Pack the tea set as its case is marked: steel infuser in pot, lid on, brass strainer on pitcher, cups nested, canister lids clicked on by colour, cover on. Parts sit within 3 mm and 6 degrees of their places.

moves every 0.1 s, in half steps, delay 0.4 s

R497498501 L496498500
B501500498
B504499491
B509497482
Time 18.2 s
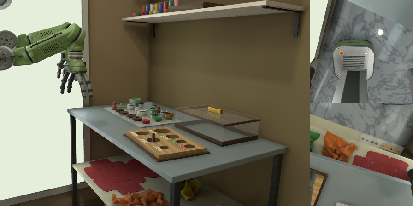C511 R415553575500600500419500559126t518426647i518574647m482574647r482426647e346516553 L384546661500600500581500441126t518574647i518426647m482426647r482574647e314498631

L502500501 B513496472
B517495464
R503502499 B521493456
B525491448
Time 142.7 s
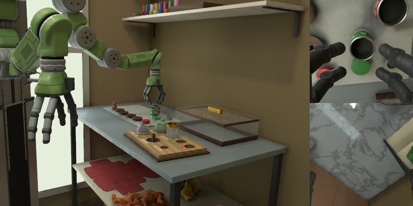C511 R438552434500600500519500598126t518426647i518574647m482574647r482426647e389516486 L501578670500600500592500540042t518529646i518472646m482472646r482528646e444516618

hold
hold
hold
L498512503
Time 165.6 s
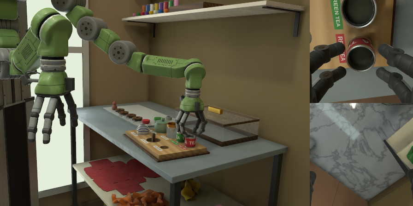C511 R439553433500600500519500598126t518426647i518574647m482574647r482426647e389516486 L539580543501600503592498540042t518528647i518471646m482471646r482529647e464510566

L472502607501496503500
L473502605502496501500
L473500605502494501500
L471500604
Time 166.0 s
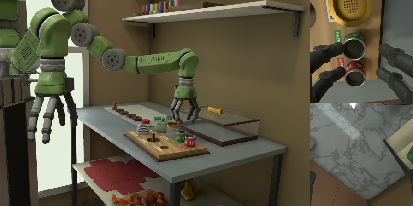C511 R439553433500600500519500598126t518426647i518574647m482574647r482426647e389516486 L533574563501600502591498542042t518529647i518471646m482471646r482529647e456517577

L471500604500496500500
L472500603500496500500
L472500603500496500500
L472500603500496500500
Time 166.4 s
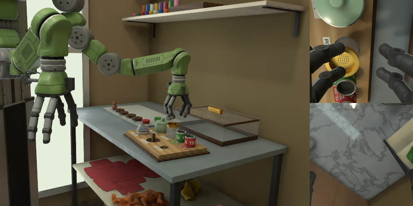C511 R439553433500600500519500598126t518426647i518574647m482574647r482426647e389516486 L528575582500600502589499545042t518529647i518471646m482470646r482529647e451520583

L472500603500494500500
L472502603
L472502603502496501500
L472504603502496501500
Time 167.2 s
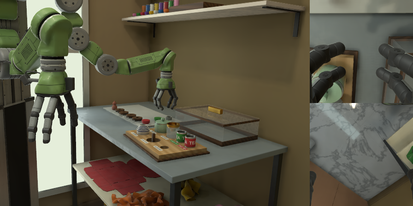C511 R439553433500600500519500598126t518426647i518574647m482574647r482426647e389516486 L516575627500600500586500550042t518529647i518471646m482470646r482529647e444522599

L487544544
L493536519
L496518502
hold
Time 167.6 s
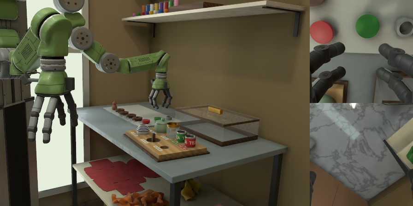C511 R439553433500600500519500598126t518426647i518574647m482574647r482426647e389516486 L510580648500600500585501553042t518529647i518471646m482470646r482529647e444520608

L498498496
hold
L498500499
L500508500
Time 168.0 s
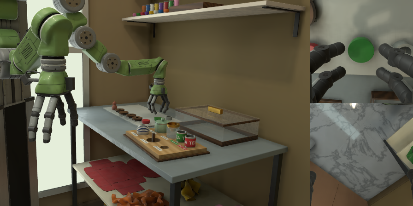C511 R439552434500600500519500598126t518426647i518574647m482574647r482426647e389516486 L508588654500600500584500554042t518529647i518471646m482470646r482529647e444521611

L498520499
L499532497
L498536499
L498528499
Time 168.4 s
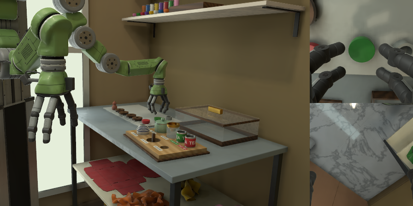C511 R439553433500600500519500598126t518426647i518574647m482574647r482426647e389516486 L508588654500600500584500554042t518529647i518471646m482470646r482529647e444521611

L497520498
L498510499502500501500
hold
hold
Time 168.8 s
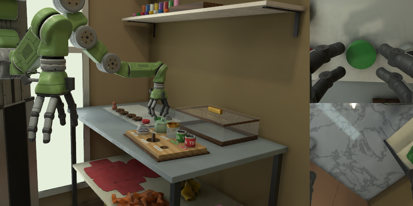C511 R439553433500600500519500598126t518426647i518574647m482574647r482426647e389516486 L508595654500600500584500554042t518529647i518471646m482470646r482529647e445521611

Lt500497500i500502500m500502500r500497500
Lt500495500i500504500m500504500r500495500
Lt500495500i500504500m500504500r500495500
Lt500495500i500504500m500504500r500495500
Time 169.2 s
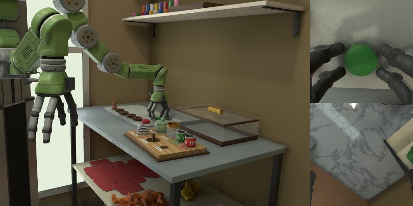C511 R439552433500600500519500598126t518426647i518574647m482574647r482426647e389516486 L508598654500600501584500554042t518529647i518471646m482470646r482529647e446521611

Lt500495500i500504500m500504500r500495500
Lt500495500i500504500m500504500r500495500
Lt500495500i500504500m500504500r500495500
Lt500495498i500507498m500507498r500493498
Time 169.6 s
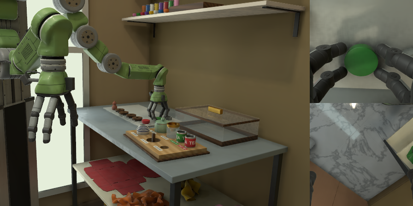C511 R439553433500600500519500598126t518426647i518574647m482574647r482426647e389516486 L508598654500600501584500554035t518525647i518474646m482474646r482525647e445521611

Lt500486494i500521492m500520493r500480492
Lt500478489i500533484m500532485r500468484
Lt500477488i500534483m500534483r500466482
Lt500478489i500533484m500533484r500467483
hold
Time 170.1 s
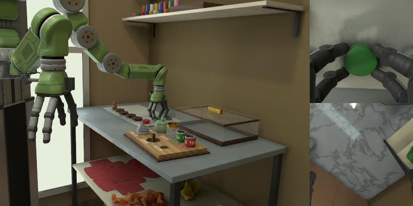C511 R439553433500600500519500598126t518426647i518574647m482574647r482426647e389516486 L508598654500600501584500554027t518520647i518477647m482477647r482521647e445521611

Lt499479490
hold
L498496499
L498484499
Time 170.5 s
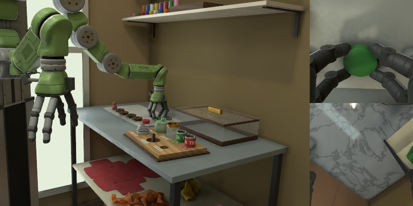C511 R439553433500600500519500598126t518426647i518574647m482574647r482426647e389516486 L508598654500600501584500554022t519517645i518479645m482479645r482518645e445521611

L498466496
L503444480
L506430459
L512434435
L517450414
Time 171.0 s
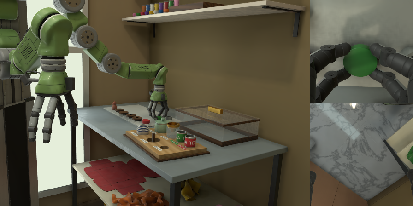C511 R439553433500600500519500598126t518426647i518574647m482574647r482426647e389516486 L508596654500600501584500554022t519517645i518479645m482479645r482518646e445521611

L520466402
L521474398
L521480398
L522482399
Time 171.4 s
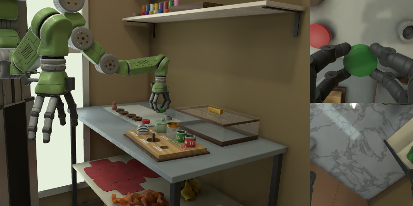C511 R439552433500600500519500598126t518426647i518574647m482574647r482426647e389516486 L511583644500600501584499554022t519517645i518479645m482479645r482518646e443522607

L519484399
L521482400
L522482399
L522482399
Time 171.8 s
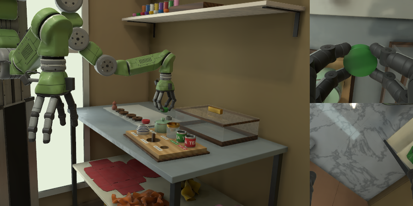C511 R439553433500600500519500598126t518426647i518574647m482574647r482426647e389516486 L517577619500600501584500554022t519517645i518479645m482479645r482518646e444523596

L521482400
L519484399
L521484400
L521486400
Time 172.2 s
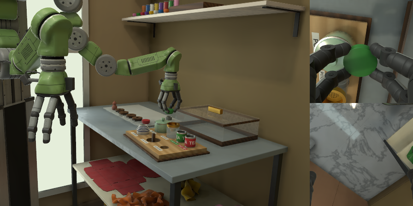C511 R439553433500600500519500598126t518426647i518574647m482574647r482426647e389516486 L522574600500600501584500554022t519517645i518479645m482479645r482518646e445522591

L521494400
L520506402
L517524412t499479491i501533484m501532484r501468484
L513540428i501533484m501532484r501468484
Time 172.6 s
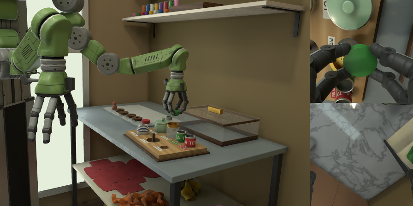C511 R439553433500600500519500598126t518426647i518574647m482574647r482426647e389516486 L527571579499600501584500554022t519517645i518479645m482479645r482518646e450520583

L506544459i501533484m501532484r501468484
L502536485i501533484m501532485r501468484
L498520499i501533484m501532485r501468484
Li502533484m502532484r502468483
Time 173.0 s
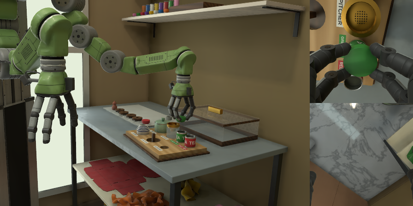C511 R439553433500600500519500598126t518426647i518574647m482574647r482426647e389516486 L532574558499600501584500554022t519517645i518479645m482479645r482519646e456516575

L498500503i502533484m502532484r502468483
Li502533484m502532485r502468484
Li502533484m502532485r502468484
L499502502i502533484m502532485r502468484
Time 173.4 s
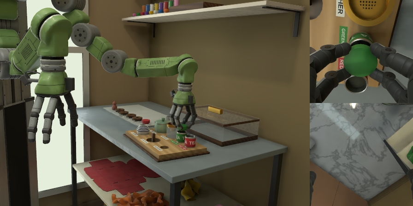C511 R439553433500600500519500598126t518426647i518574647m482574647r482426647e389516486 L533581554499600501584500554022t519517646i518480645m482479645r482519646e458516572

L498506503i502533483m502532484r502468483
L498508503t498479490i502533483m502532484r502468483
L497508501i502533484m502532484r502468483
L497508501i502533484m502532484r502468483
L499510502i502533484m502532484r502468483
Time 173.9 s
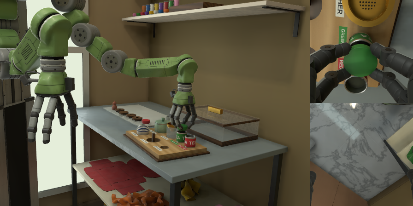C511 R439553433500600500519500598126t518426647i518574647m482574647r482426647e389516486 L533581555500600501584500554022t519517646i518480645m482479645r482519646e458516572

L499516502i502533484m502532484r502468483
L497520501i502533484m502532484r502468483
L497526501i502532484m502532484r502468484
L496532502i502532484m502532484r502468484
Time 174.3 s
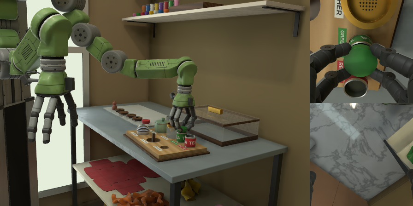C511 R439553433500600500519500598126t518426647i518574647m482574647r482426647e389516486 L533583555499600501584500554022t519518646i518480645m482479645r482519645e458517572

L496532502t500478490i500532485m500532485
hold
hold
L496514502
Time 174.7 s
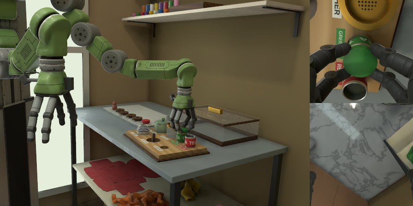C511 R438552433500600500519500598126t518426647i518574647m482574647r482426647e389516486 L533585555500600501584499554022t519517645i518480645m482479645r482518645e459516572

L495500504
L496492502
L497488501
hold
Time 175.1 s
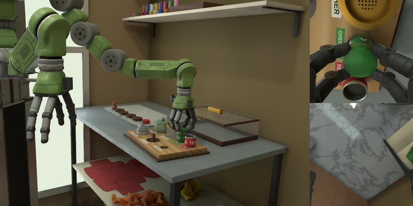C511 R438552433500600500519500598126t518426647i518574647m482574647r482426647e389516486 L533585555501600500584499554022t520517645i518479645m482479645r482518645e459516572

hold
L496494502
hold
hold
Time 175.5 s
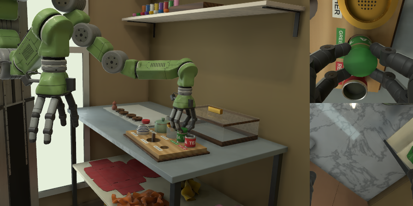C511 R440553433500600500519500598126t518426647i518574647m482574647r482426647e389516486 L533584555499600501584500554022t520517645i518479645m482479645r482518645e458517572

hold
hold
hold
L497502501
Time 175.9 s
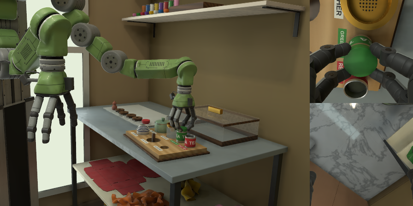C511 R439552433500600500519500598126t518426647i518574647m482574647r482426647e389516486 L533583555500600501584500554022t520517645i518479645m482479645r482518645e458517572

L497508501t499483493i500525490m500524490r500475489
Lt500494498i500509497m500509497r500491497
L497502501t500501500i500499500m500499500r500501500
Lt500501500
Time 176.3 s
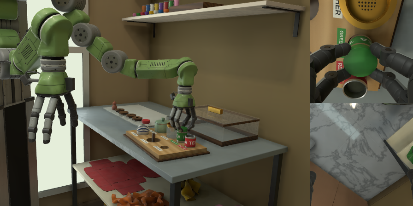C511 R439553433500600500519500598126t518426647i518574647m482574647r482426647e389516486 L533583555499600501584500554022t520517645i518479645m482479645r482518645e458517572

Lt500501500i500499500m500499500r500501500
Lt500502500i500499500m500499500r500501500
Lt499507500i500495500m500495500r500506500
Lt499510500i500492500m500492500r500509500
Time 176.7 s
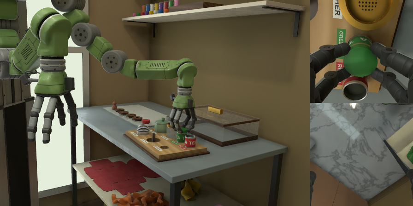C511 R439553433500600500519500598126t518426647i518574647m482574647r482426647e389516486 L533585555500600501584500554025t520518646i518478645m482478645r482520646e458517572

Li500492501m500492501
Lt499503501i500497501m500497501r500504501
L499496502i500501501m500501501
L497484501
L495468504m500501500r500499500
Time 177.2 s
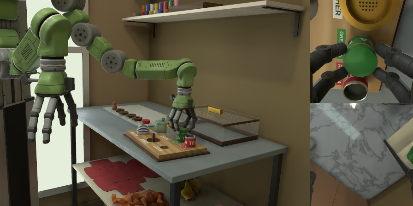C511 R439553433500600500519500598126t518426647i518574647m482574647r482426647e389516486 L533585555500600501584500554041t519528646i518471646m482471645r482528646e458517572

L488452523
L478444547
L466460571
L458480587
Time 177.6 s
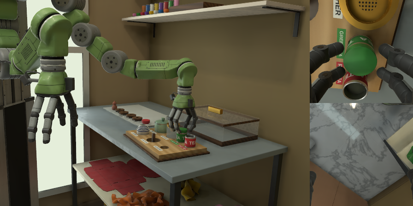C511 R439553433500600500519500598126t518426647i518574647m482574647r482426647e389516486 L533584555500600501584500554043t518529647i518470647m482470647r482530647e458517572

L454496594
L455504597
L455508597
L454510594
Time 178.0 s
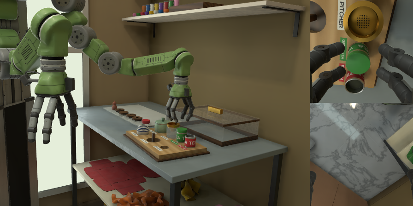C511 R439553433500600500519500598126t518426647i518574647m482574647r482426647e389516486 L527573566500600500584500554043t518529647i518471647m482471646r482529647e450520579

L455510592
L456508595e465516526
L454508594e468516525
L455510592
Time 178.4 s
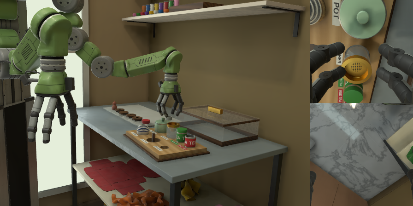C511 R439553433500600500519500598126t518426647i518574647m482574647r482426647e389516486 L519574584500600500584500554043t518529647i518471647m482471646r482529647e442524584

L455508592500500500500
L455510592
L455516592
L456520590
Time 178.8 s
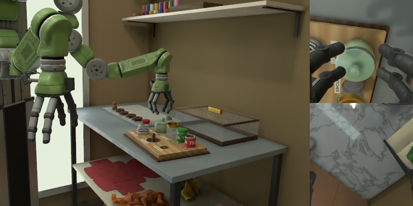C511 R439553433500600500519500598126t518426647i518574647m482574647r482426647e389516486 L509576604500600500584500554043t518529647i518471647m482471646r482529647e434527590

L459528583
L465536572
L478534547
L489530522
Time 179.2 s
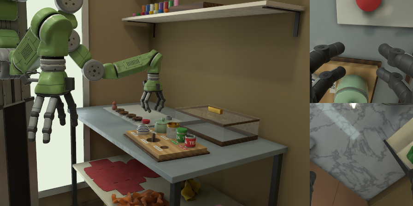C511 R439553433500600500519500598126t518426647i518574647m482574647r482426647e389516486 L499579624500600499584500554043t518529647i518471647m482471646r482529647e429529594

L494518506
hold
hold
hold
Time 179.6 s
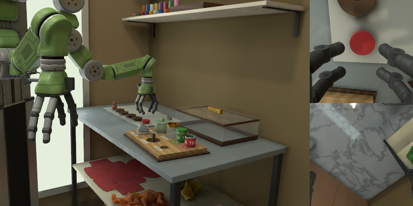C511 R439552433500600500519500598126t518426647i518574647m482574647r482426647e389516486 L492587639500600499584500554043t518529647i518471647m482471646r482529647e427530598

L498508499
L500520500
L500532500
L498536499
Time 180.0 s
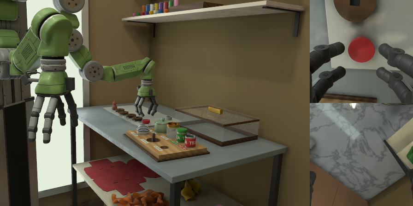C511 R439553433500600500519500598126t518426647i518574647m482574647r482426647e389516486 L491588639500600500584500554043t518529647i518471647m482471646r482529647e427530598

L497530498
L498520499501498498500
L497510501
L497502501
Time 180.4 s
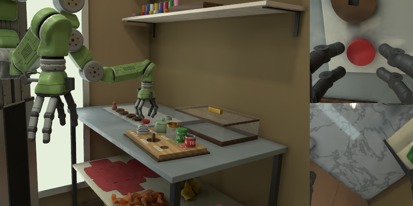C511 R439553433500600500519500598126t518426647i518574647m482574647r482426647e389516486 L492594639500600500584500554043t518529647i518471647m482471646r482529647e427531598

hold
Lt500497500i500503500m500502500r500497500
Lt500495500i500505500m500505500r500495500
Lt500495500i500505500r500495500
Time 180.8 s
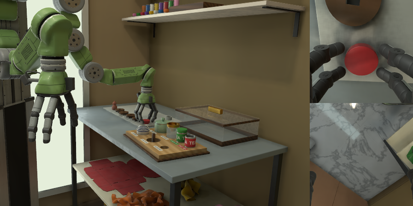C511 R439553433500600500519500598126t518426647i518574647m482574647r482426647e389516486 L492598639500600500584500555043t518529647i518471647m482471646r482529647e426531598

Lt500495500i500505500m500505500r500495500
Lt500495500i500505500m500505500r500495500
Lt500495500i500505500m500505500r500495500
Lt500499500i500501500m500499500r500495500
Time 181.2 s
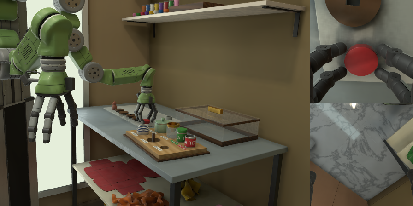C511 R439553433500600500519500598126t518426647i518574647m482574647r482426647e389516486 L492598639500600500584500555036t518525647i518474647m482473646r482526647e426531598

Lt500494498i500508498m500507498r500492498
Lt500485494i500522491m500522492r500479492
Lt500476489i500534483m500534484r500469484
Lt500475488i500535481m500535482r500466482
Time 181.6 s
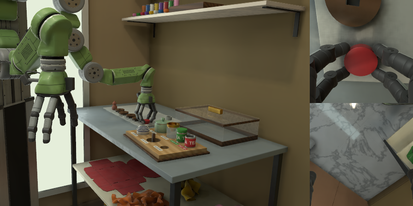C511 R439553433500600500519500598126t518426647i518574647m482574647r482426647e389516486 L491598639500600500584500555028t518521647i518478647m482477647r482522647e426531598

Lt500476489i500534483m500533484
hold
hold
L498482499t499483493i500526489m500525490r500475489
L498462499t499485494i500524490m500523491r500477490
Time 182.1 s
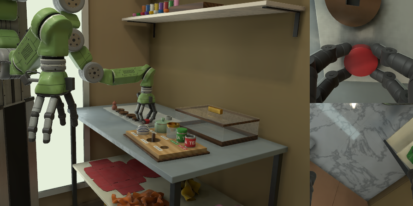C511 R439553433500600500519500598126t518426647i518574647m482574647r482426647e389516486 L491598639500600500584500555022t519518646i518480646m482480645r482519646e426531598

L501438494
L505420484t499483493i500526489m500525489r500475488
L518420459
L530434432t499481491i500529486m500528487r500471486
L539454414t499478490i500532484m500532485r500468484
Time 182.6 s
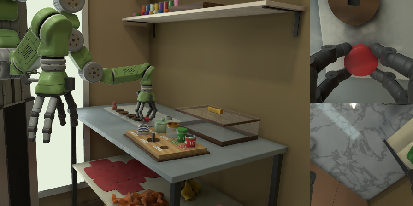C511 R439553433500600500519500598126t518426647i518574647m482574647r482426647e389516486 L492592639500600500584499555023t519518646i518480646m482480646r482519646e426530597

L541470406t499477489i501534483m501533484r501467483
L542480404
L542486404i501534483m501533484r501467483
L542488404
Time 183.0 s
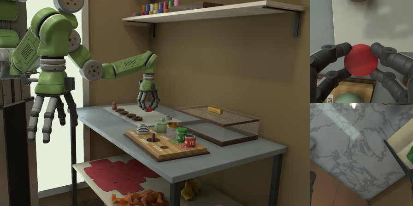C511 R439552433500600500519500598126t518426647i518574647m482574647r482426647e389516486 L496578631501600501584499555022t519518646i518480646m482480646r482519646e428528596

L542488404
L542486404
L542486404
L542486404
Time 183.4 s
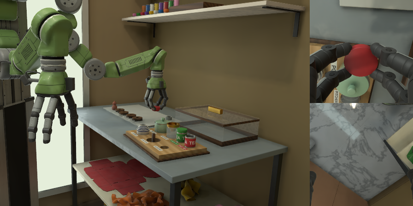C511 R439553433500600500519500598126t518426647i518574647m482574647r482426647e389516486 L506573611500600501584499555022t519518646i518480646m482480646r482519646e432527591

L542488404
L542486404
L541486406
L541488406
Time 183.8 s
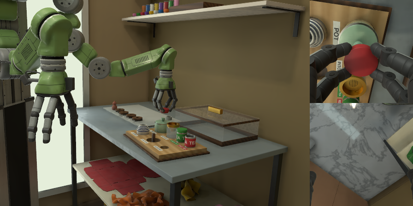C511 R439553433500600500519500598126t518426647i518574647m482574647r482426647e389516486 L516571590500600501584500555022t519518646i518480646m482480646r482519646e441525586

L542494404
L542502404i501533484m501533484r501467483
L542512408i501533484m501533484r501467483
L535534423i501533484m501533484r501467483
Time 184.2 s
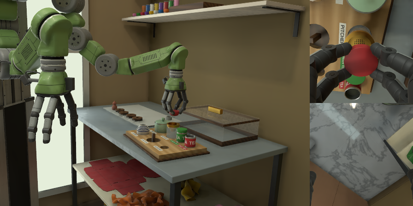C511 R439553433500600500519500598126t518426647i518574647m482574647r482426647e389516486 L526569569500600501584500555022t519518646i518480646m482480646r482519646e451520579

L528552440i501534484m501533484r501467483
L515552464i501534484m501533484r501467483
L505538489i501533484m501533484r501467483
L499522502i502533483m502533484r501467483
